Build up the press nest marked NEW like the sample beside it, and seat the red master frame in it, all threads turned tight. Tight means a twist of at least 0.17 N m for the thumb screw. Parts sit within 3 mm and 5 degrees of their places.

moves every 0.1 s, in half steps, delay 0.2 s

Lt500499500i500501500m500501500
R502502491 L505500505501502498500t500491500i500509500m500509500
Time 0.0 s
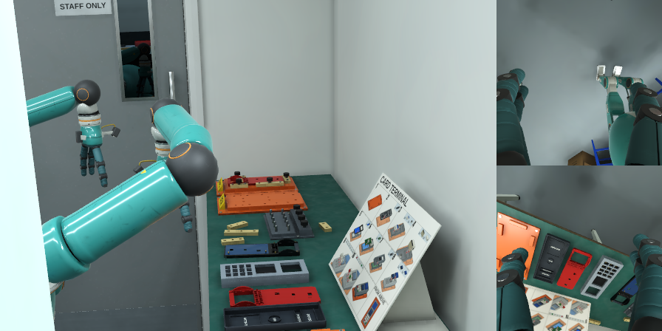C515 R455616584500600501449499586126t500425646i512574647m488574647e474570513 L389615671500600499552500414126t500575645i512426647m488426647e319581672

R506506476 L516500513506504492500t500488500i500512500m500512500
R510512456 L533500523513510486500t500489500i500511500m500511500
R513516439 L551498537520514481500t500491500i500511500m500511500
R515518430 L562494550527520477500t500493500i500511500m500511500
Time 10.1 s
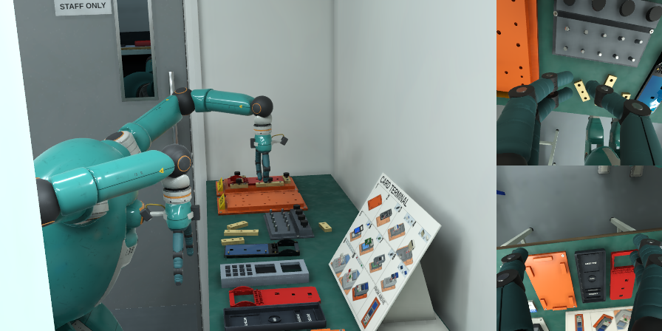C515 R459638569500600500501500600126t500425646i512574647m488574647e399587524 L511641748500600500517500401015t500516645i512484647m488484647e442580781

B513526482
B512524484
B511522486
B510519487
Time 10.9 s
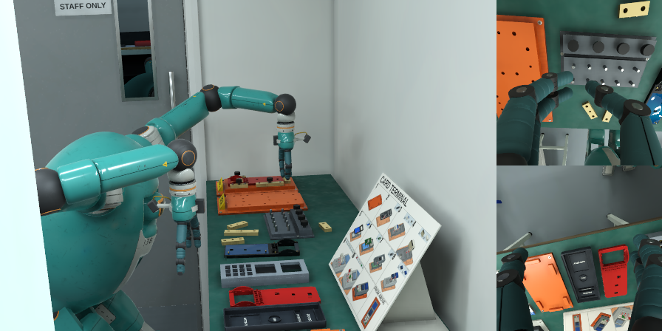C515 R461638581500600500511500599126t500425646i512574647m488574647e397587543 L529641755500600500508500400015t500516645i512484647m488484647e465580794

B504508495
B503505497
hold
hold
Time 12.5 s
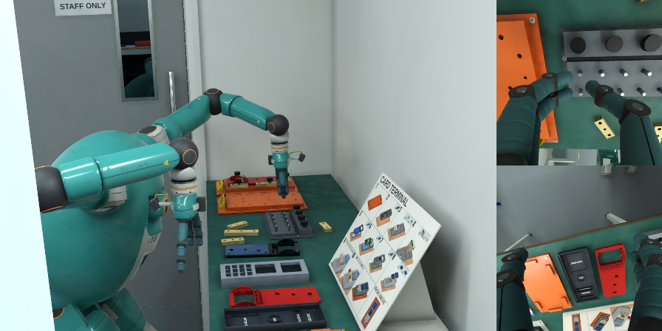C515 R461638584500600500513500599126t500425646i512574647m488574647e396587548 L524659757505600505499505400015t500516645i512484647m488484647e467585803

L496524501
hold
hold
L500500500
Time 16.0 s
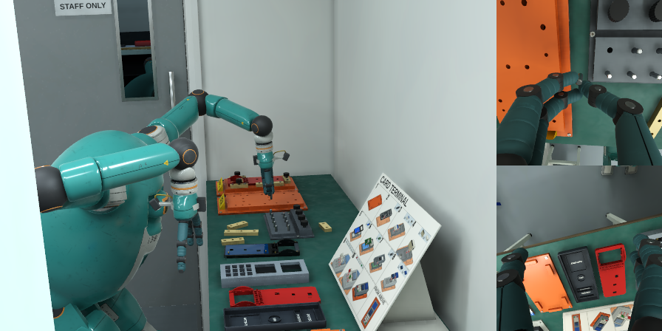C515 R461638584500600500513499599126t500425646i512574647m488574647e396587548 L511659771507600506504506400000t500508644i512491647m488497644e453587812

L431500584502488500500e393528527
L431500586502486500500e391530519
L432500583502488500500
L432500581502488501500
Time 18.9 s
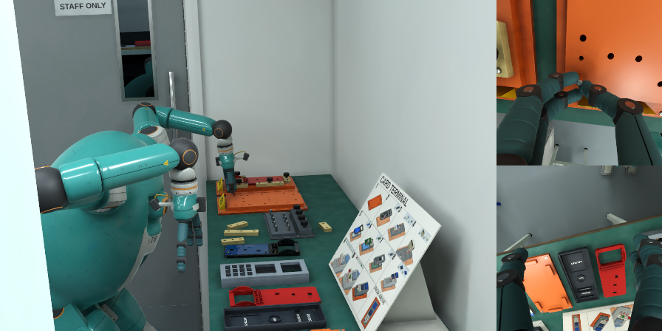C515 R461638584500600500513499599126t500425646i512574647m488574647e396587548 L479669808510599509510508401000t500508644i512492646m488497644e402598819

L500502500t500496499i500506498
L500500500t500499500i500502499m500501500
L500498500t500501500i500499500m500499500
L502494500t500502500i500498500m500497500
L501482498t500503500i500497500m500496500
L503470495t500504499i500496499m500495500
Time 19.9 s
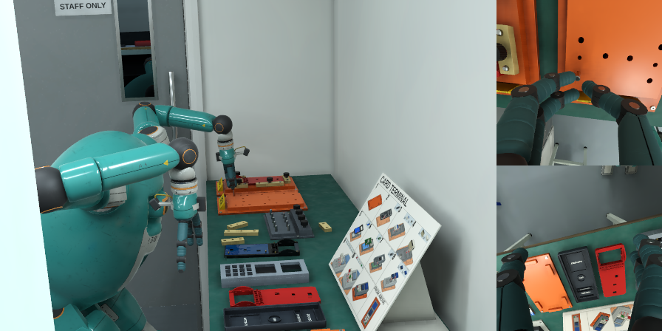C515 R461638584500600500513500599126t500425646i512574647m488574647e396587548 L480664806510599509510508401006t500513644i512487646m488492644e403597819

L561502408498506500500e606480502
L559504407498506500500m500498500
L559500407498506500500
L559502407499508502500
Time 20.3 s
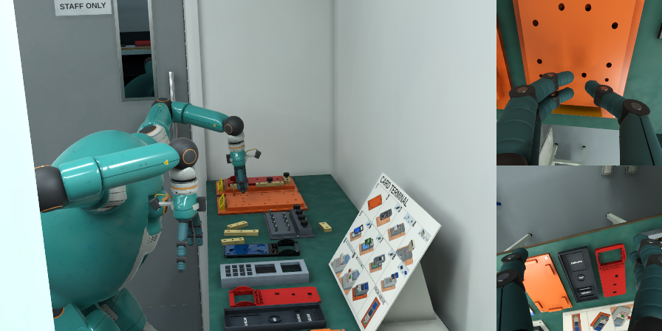C515 R461638584500600500513500599126t500425646i512574647m488574647e396587548 L491663790509599507505507400013t500516646i512485647m488486646e422594821

L559502407499508502500
L558502411498506500500
L547504424498504500500
L537510443498504500500
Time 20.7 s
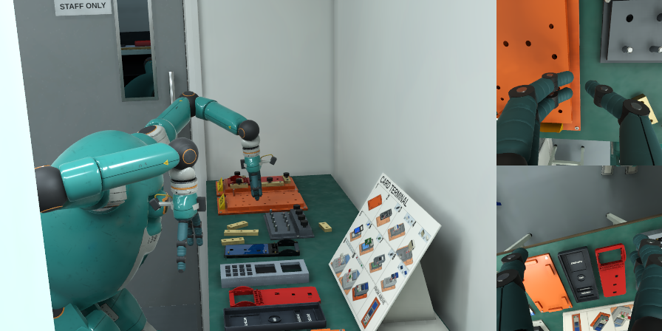C515 R461638584500600500513500599126t500425646i512574647m488574647e396587548 L504663770508599507500507400014t500516646i512485646m488484646e446588815

L522524465
L507536486498502500500
L501534498
L500526502e505500497
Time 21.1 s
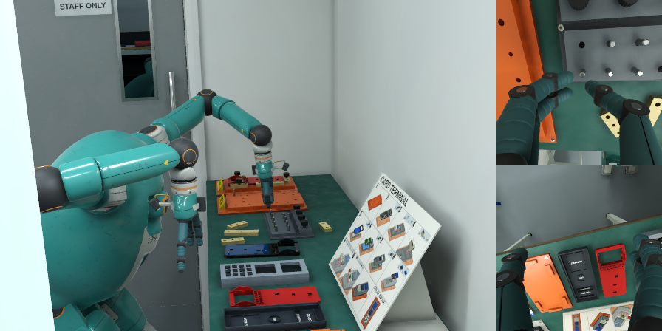C515 R461638584500600500513500599126t500425646i512574647m488574647e396587548 L512666757507600506497506400014t500516646i512485646m488484646e461586807

L500514500
L500504500
hold
hold
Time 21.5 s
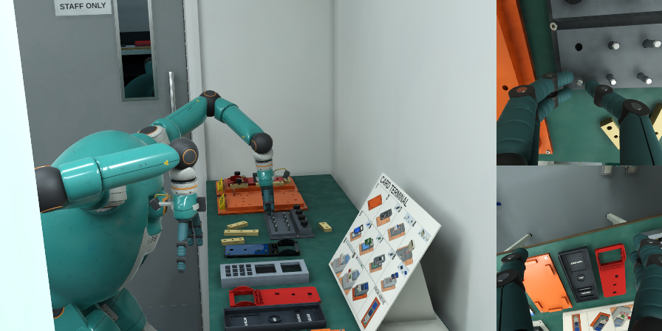C515 R461638584500600500513500599126t500425646i512574647m488574647e396587548 L512672757507600506497506400014t500516646i512485646m488484646e463587806

L498502500
Lt500496500i500504500m500503500
Lt500495500i500505500m500504500
L500500502t500495500
Lt500495500i500505500m500504500
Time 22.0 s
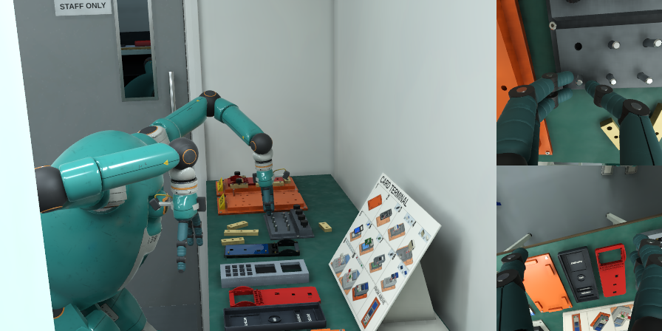C515 R461638584500600500513500599126t500425646i512574647m488574647e396587548 L512672757507600505497506400013t500516646i512485646m488485646e463587806

Lt500495500i500505500m500504500
Lt500495500i500505500m500504500
Lt500500499i500500499m500504501
Lt500501499i500500499m500504500
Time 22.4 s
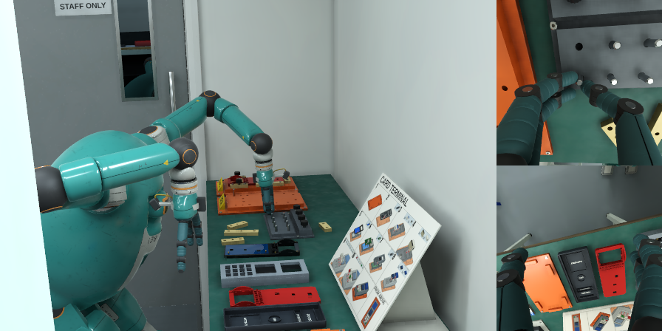C515 R461638584500600500513500599126t500425646i512574647m488574647e396587548 L512672757507600505497506400003t500510646i512490647m488489646e463587806

Lt500498499i500502499m500502500
Lt500494499i500505499m500501499
Lt500491497i500508498m500503498
Lt500490496i500509497m500504498
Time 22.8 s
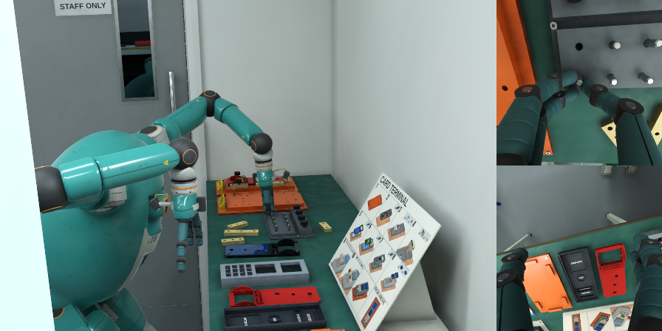C515 R461638584500600500513500599126t500425646i512574647m488574647e396587548 L512672757507600505497506400001t500510646i512490647m488493647e463587806

L500498500i500510496m500504498
L500484500
L498468500
L495454503500498500500
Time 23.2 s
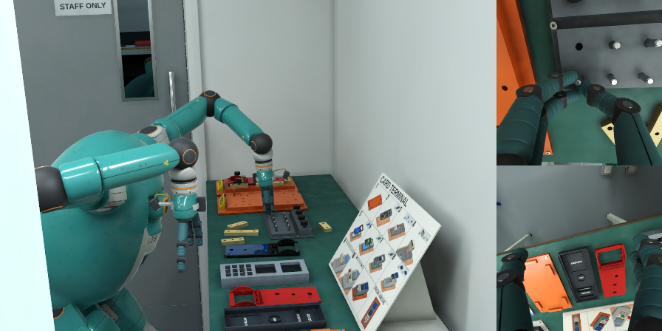C515 R461638584500600500513500599126t500425646i512574647m488574647e396587548 L512672757507600506497506400000t500507645i512490647m488496645e463587807

L490446509502496500500
L471458522502492500500
L452478537501488498500
L435494552501484498500
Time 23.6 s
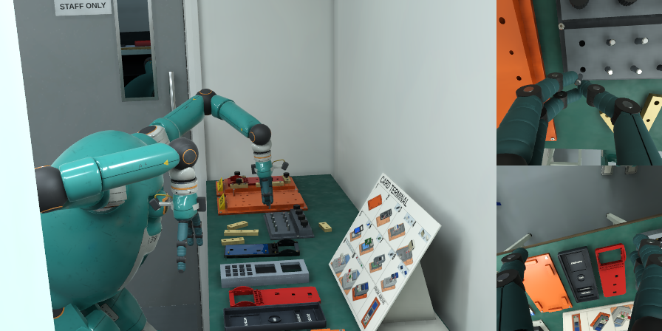C515 R461638584500600500513500599126t500425646i512574647m488574647e396587548 L510662758508600506499506400000t500507645i512490647m488496645e457585810

L425498560501480498500
L421500561502480500500
L422500559502480500500
L432500550502482500500e404530520
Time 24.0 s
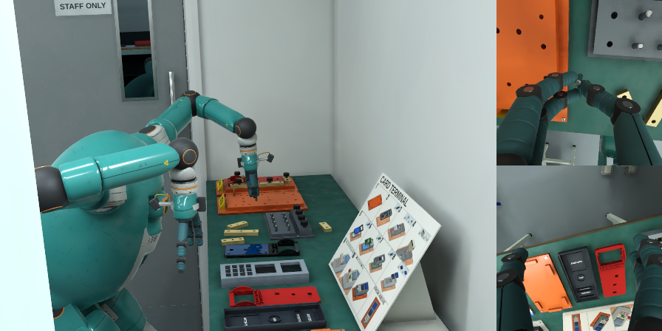C515 R461638584500600500513499599126t500425646i512574647m488574647e396587548 L496660769509599508512507401000t500507645i512490647m488496645e437589818

L446502541502486500500
L465516525502492500500
L481530515502496500500
L493532506
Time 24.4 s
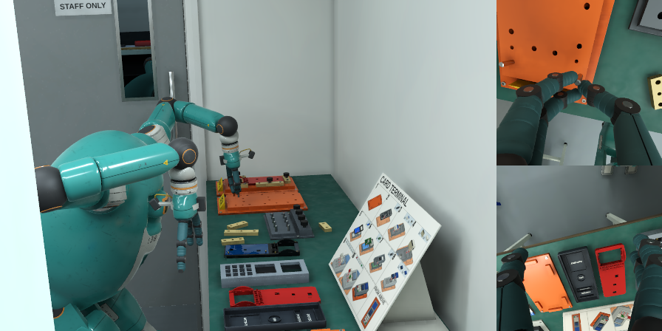C515 R461638584500600500513499599126t500425646i512574647m488574647e396587548 L483660778509599509523507403000t500507645i512490647m488496645e422594821

L499524502500498502500
L500514500
L502504500500500500500t500493497i500511495
hold
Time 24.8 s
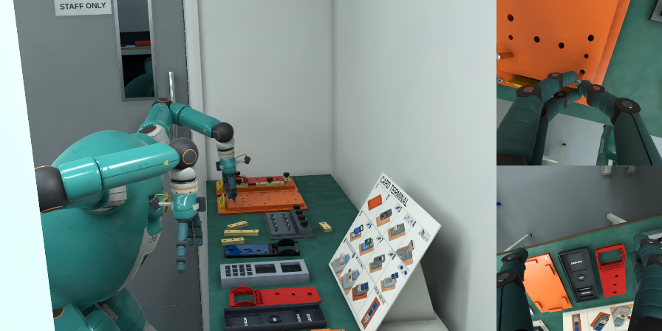C515 R461638584500600500513500599126t500425646i512574647m488574647e396587548 L480666781508599510525508403000t500507645i512490647m488496645e419594821

L500500500
hold
L501502498502506500500
L503502497506512500500
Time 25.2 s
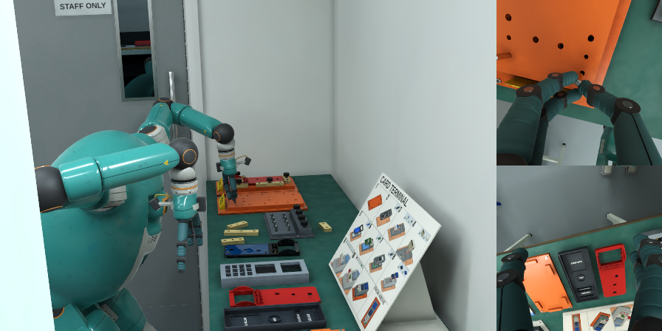C515 R461638584500600500513500599126t500425646i512574647m488574647e396587548 L481667781508599510525508403000t500507645i512490647m488496645e420594821

L505502497507516502500
L505502497506516500500
L501504498504510501500
L500506498
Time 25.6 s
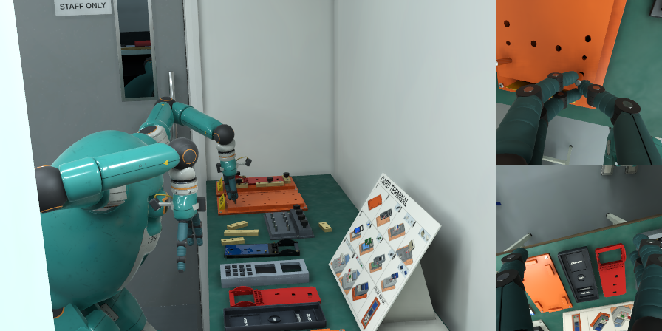C515 R461638584500600500513500599126t500425646i512574647m488574647e396587548 L481667780508599513516512402000t500507645i512490647m488496645e423593821

L498506500500500500500
L498506500
L498506500
L500506500
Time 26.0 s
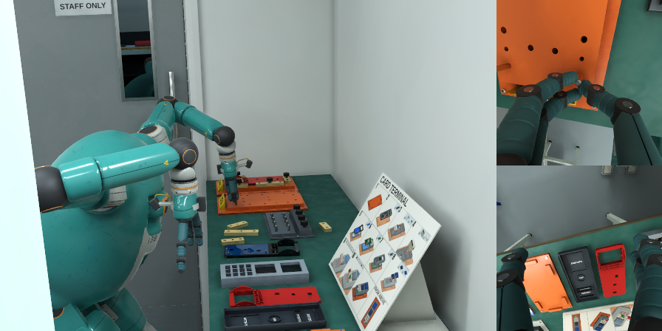C515 R461638584500600500513500599126t500425646i512574647m488574647e396587548 L481668780509599514513513402000t500507645i512490647m488496645e423593821

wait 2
Lt500495498i500508497
L500500500t500498499i500503499m500501500
Lt500501500i500499500m500499500
L500496500t500502500i500498500m500497500
L500484498t500503500i500497500m500496500
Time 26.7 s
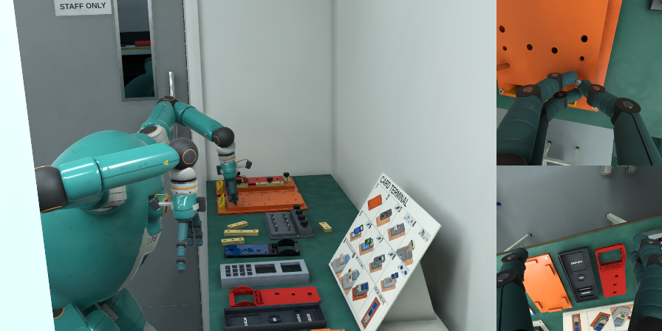C515 R461638584500600500513500599126t500425646i512574647m488574647e396587548 L481669780509599514513513402000t500507645i512490647m488496645e423593821

L503472497t500504500i500496500m500495500
L514472488500502500500t500508500i500494499m500492501
L529478478498504500500i500497499m500493501
L552490460496506501500m500494502
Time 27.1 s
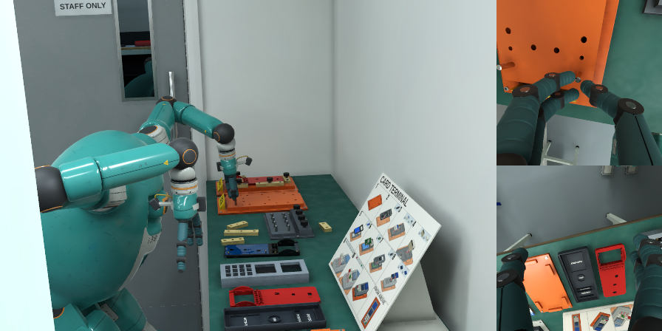C515 R461638584500600500513500599126t500425646i512574647m488574647e396587548 L482665779509599514513513402005t500511645i512486647m488492645e423593821

L569498445496508501500
L577502439496508501500i500501500m500498501
L581502436494508501500
L581500436494508501500m500499500e598480454
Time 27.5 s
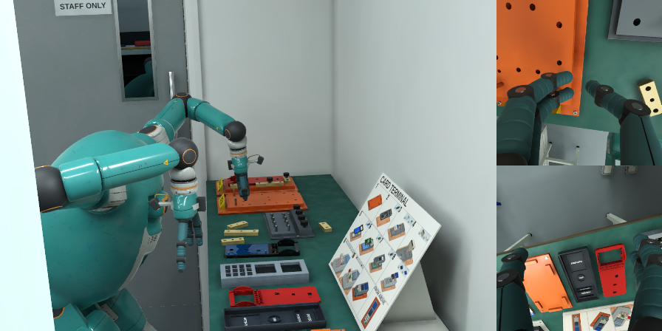C515 R461638584500600500513500599126t500425646i512574647m488574647e396587548 L494663770509599512508511401015t500517646i512484646m488486647e437589818

L581500436494510501500e592480448
L577500439496510501500e583484446
L571504445496508501500e572492449
L557508455496506501500e554498459
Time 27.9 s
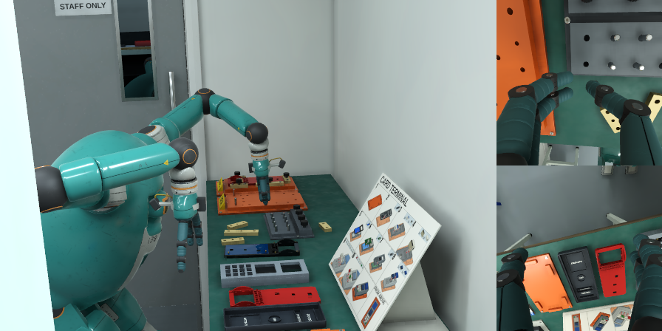C515 R461638584500600500513500599126t500425646i512574647m488574647e396587548 L511663756508599508501508400015t500517646i512485646m488485647e459585808

L539516467498504500500e541502467
L522528482
L507536494
L500534500
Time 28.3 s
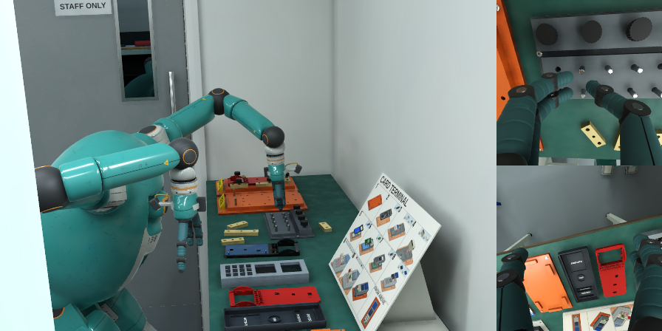C515 R461638584500600500513500599126t500425646i512574647m488574647e396587548 L523667747507600506498506400015t500517646i512485646m488485647e473585798

L500524500
L500514500498500500500
hold
hold
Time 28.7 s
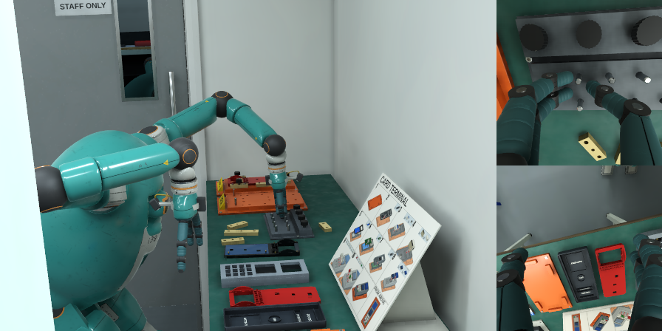C515 R461638584500600500513500599126t500425646i512574647m488574647e396587548 L523672747507600506497506400015t500517646i512485646m488485647e474586797

hold
L500496502
L503496503501502498500t500496500i500504500m500504500
Lt500495500m500505500
L500500500500500500500t500495500i500505500m500505500
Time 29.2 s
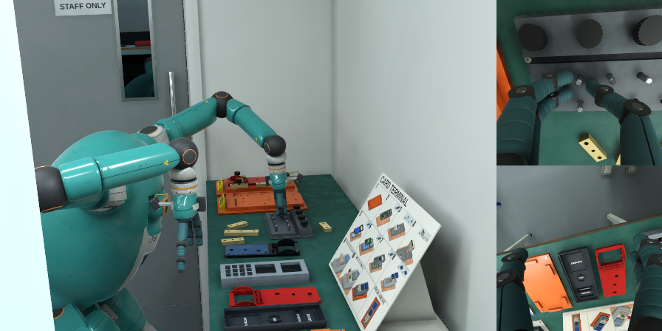C515 R461638584500600500513500599126t500425646i512574647m488574647e396587548 L523672747507600505497506400015t500517646i512485646m488485647e474587797

Lt500495500i500505500m500505500
Lt500495500i500505500m500505500
Lt500495500i500505500m500505500
Lt500499499i500501499m500501499
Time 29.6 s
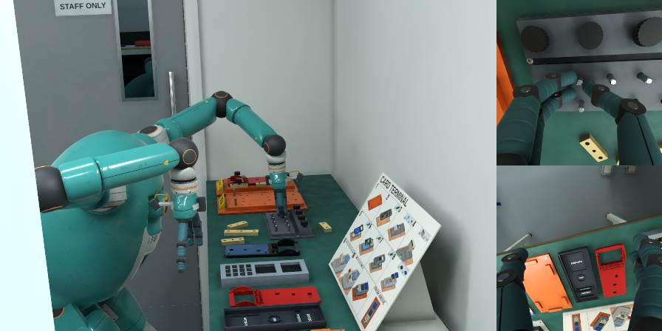C515 R461638584500600500513500599126t500425646i512574647m488574647e396587548 L523672748508600506497506400005t500512646i512489646m488490647e474587797

Lt500496498i500503498m500502498
Lt500493496i500506497m500504497
Lt500492496i500507497
L500496500t500493497m500504499
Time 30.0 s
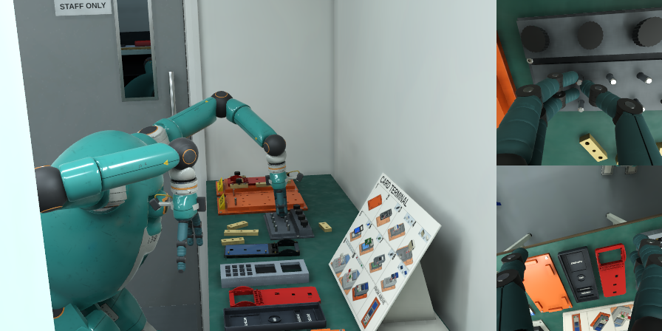C515 R461638584500600500513500599126t500425646i512574647m488574647e396587548 L523672748508600506497506400000t500509645i512491646m488494646e474587797

L500484500i500508497
L500468502
L497452505
L490446511500498500500
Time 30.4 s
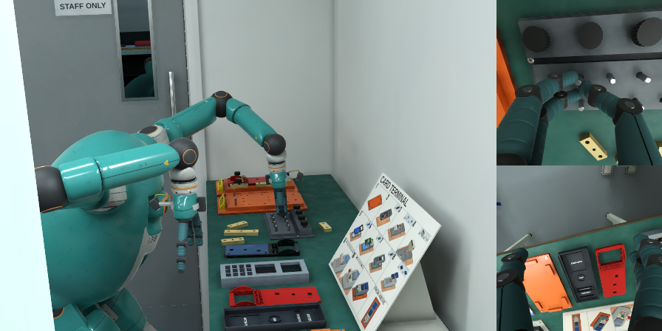C515 R461638584500600500513500599126t500425646i512574647m488574647e396587548 L523669748508600506497506400000t500508645i512491646m488497645e473586798

L479458530502494500500
L464478554502492500500
L452492572502490500500
L445498582502488500500
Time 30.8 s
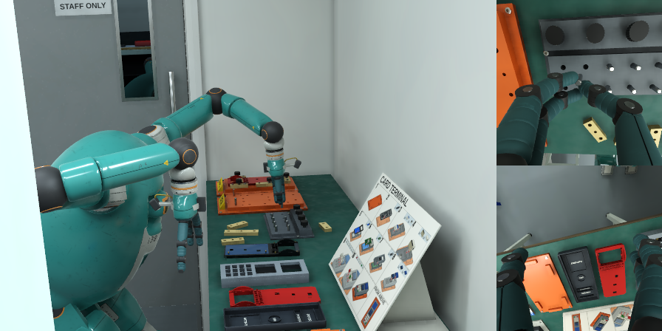C515 R461638584500600500513499599126t500425646i512574647m488574647e396587548 L521660751508600506499506400000t500508645i512491646m488497645e468584801

L443500585503486497500
L442500587504486499500
L442500587504486499500
L442500587502486500500
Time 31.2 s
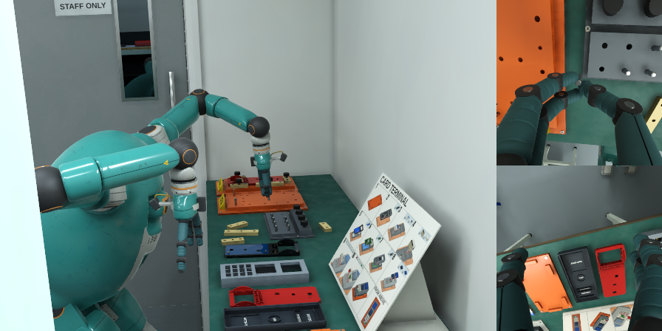C515 R461638584500600501513499599126t500425646i512574647m488574647e396587548 L508659770509599509509508401000t500508645i512491646m488497645e446588815

L443500585502488500500e403530525
L446500580504488499500
L452500570504488499500
L459502558502490501500
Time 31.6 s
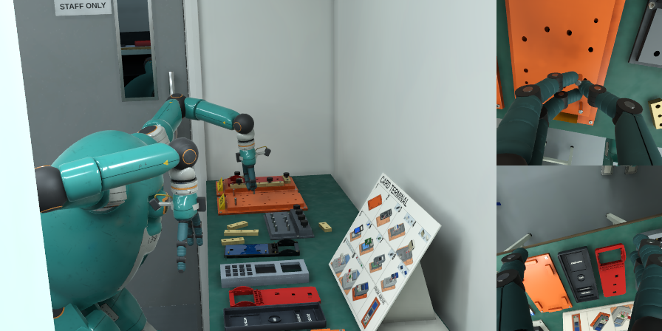C515 R461638584500600501513499599126t500425646i512574647m488574647e396587548 L497660786508599510518509402000t500508645i512491646m488497645e430592820

L474514537
L487528522502498500500
L496532509502498500500
L499526502
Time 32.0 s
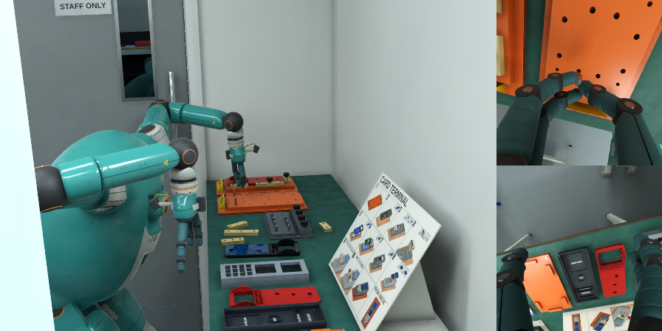C515 R461638584500600500513500599126t500425646i512574647m488574647e396587548 L488661798508599512524510403000t500508645i512491646m488497645e416596821

L500514500
hold
hold
hold
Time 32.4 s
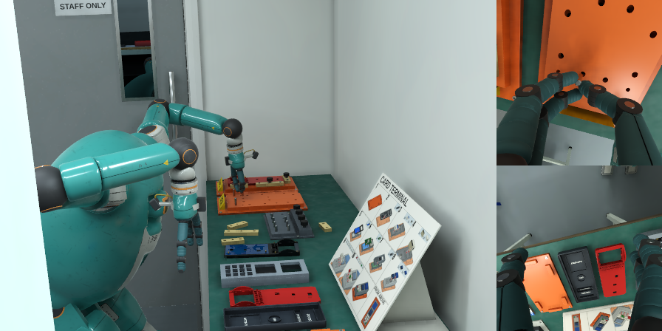C515 R461638584500600500513500599126t500425646i512574647m488574647e396587548 L487666800508599513525510404000t500508645i512491646m488497645e415595821

L501502498498506500500t500495498i500509496
L501506498498514500500
L501506498498516500500
L501506498498516499500e494506500
L500506500
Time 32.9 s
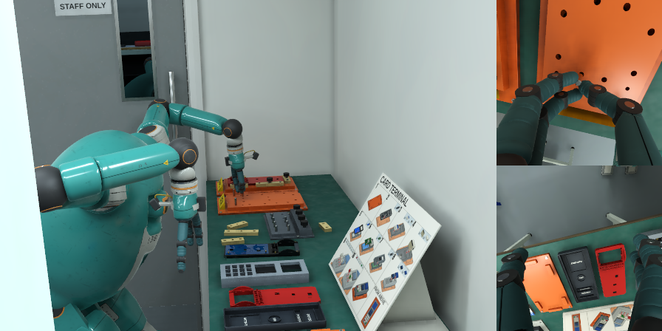C515 R461638584500600500513500599126t500425646i512574647m488574647e396587548 L488667799508599512520510403000t500508645i512491646m488497645e415595821

L498506500500504500500
L498504500
L500506498
L500506500
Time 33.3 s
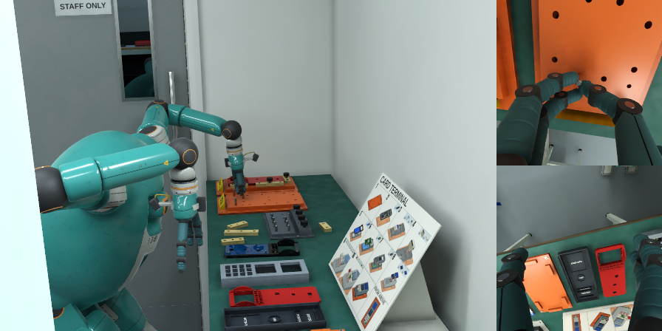C515 R461638584500600500513500599126t500425646i512574647m488574647e396587548 L488668799510599510513509401000t500508645i512491646m488497645e414596821

L500506500
hold
L500504500
hold
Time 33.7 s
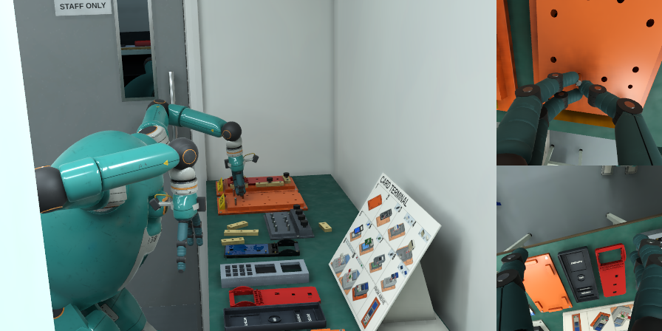C515 R461638584500600500513500599126t500425646i512574647m488574647e396587548 L487669799510599510513509401000t500508645i512491646m488497645e415596821

hold
Lt500496499i500506498
L500500500t500499500i500502500m500501500
L500498498t500501500i500499500m500499500
L500496498t500502500i500498500m500497500
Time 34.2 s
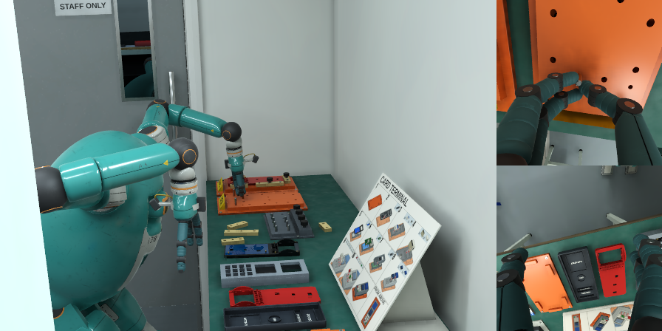C515 R461638584500600500513500599126t500425646i512574647m488574647e396587548 L488669799510599510513509401000t500508645i512491646m488497645e415595821

L502482500t500503499i500497499m500496500
L503470495t500504499i500496499m500495500
L510472481t500506500i500495500m500491501
L519480460500504500500i500497501m500492502
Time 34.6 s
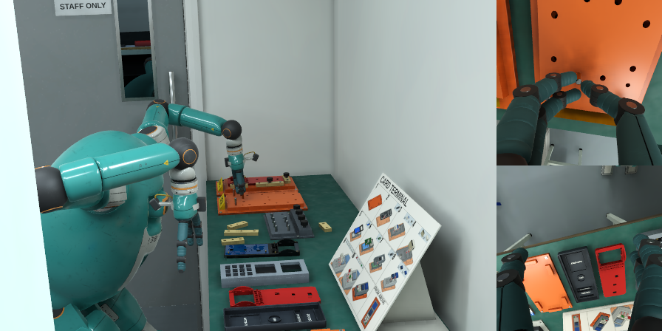C515 R461638584500600500513500599126t500425646i512574647m488574647e396587548 L488666798510599510513509401003t500511645i512488646m488494645e414595821

L533490436499506502500m500493502
L542500415499508502500
L546504406499508502500
L546502404497508503500
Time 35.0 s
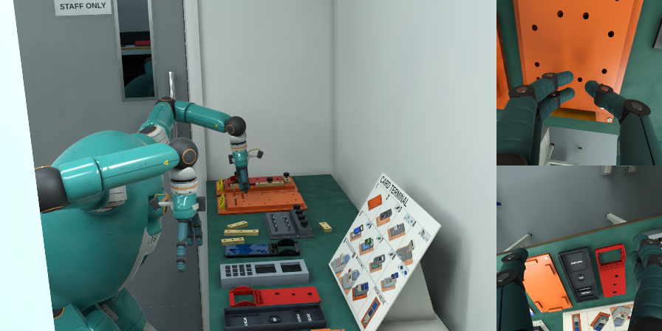C515 R461638584500600500513500599126t500425646i512574647m488574647e396587548 L493663788509599509510508401013t500516645i512485647m488486646e422593821

L547500401496508501500m500499500
L547502401496508501500e603474457
L546502406497508503500
L544500412499508502500
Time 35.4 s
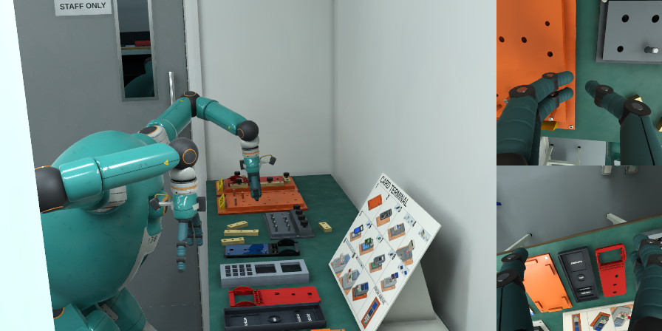C515 R461638584500600500513500599126t500425646i512574647m488574647e397587548 L503663767508599508503507400014t500516645i512485647m488485647e445588816

L535506425498508500500
L526510442498506500500
L514524467
L507536486
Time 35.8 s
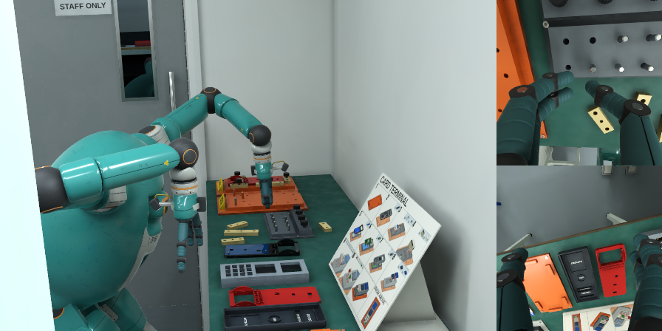C515 R461638584500600500513500599126t500425646i512574647m488574647e396587548 L512664750507600506498507400014t500516645i512485647m488485647e464584804

L501534498
L500526500
L499514502
hold
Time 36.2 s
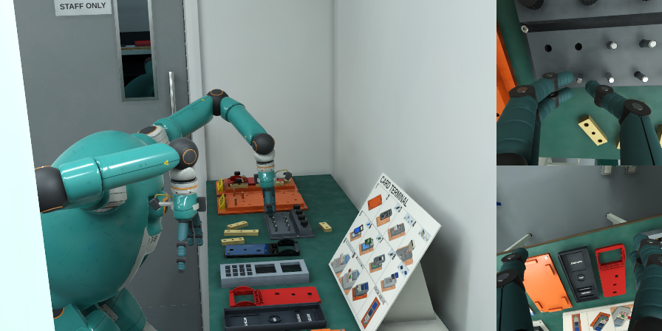C515 R461638584500600500513500599126t500425646i512574647m488574647e396587548 L513671747507600506497506400014t500516645i512485647m488485647e470586800

L500500500
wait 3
Lt500496500i500505500m500505500
hold
Lt500496500i500505500m500505500
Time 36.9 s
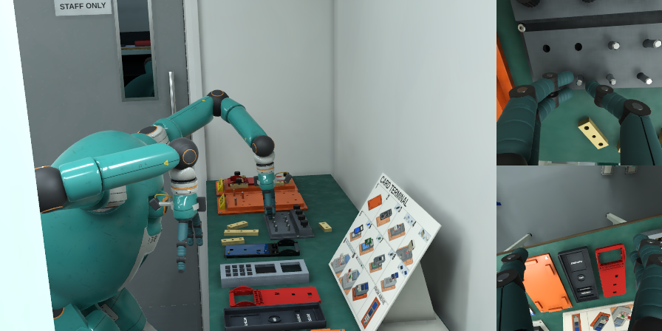C515 R461638584500600500513500599126t500425646i512574647m488574647e396587548 L513672747507600506497506400014t500516645i512485647m488485647e470586800

Lt500496500i500505500m500505500
Lt500496500i500505500m500505500
Lt500496500i500505500m500505500
Lt500499499i500502499m500501499
